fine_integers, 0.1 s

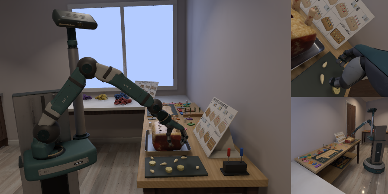R 260 580 119, 0 0 -100, 35 94 0, 45, tips 15 17 124, 24 77 125, 6 77 125. Base. Camera 1061 -60 559, -85 49 -19, 51 86 -3
26042,58049,11878,-5607,-30891,56,4500,1489,1696,12394,2378,7694,12517,617,7697,12532,0,0,0

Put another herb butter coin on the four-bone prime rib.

30061,56174,8903,-6688,-30708,46,4489,1502,1671,12395,2376,7707,12517,614,7703,12528,0,0,3
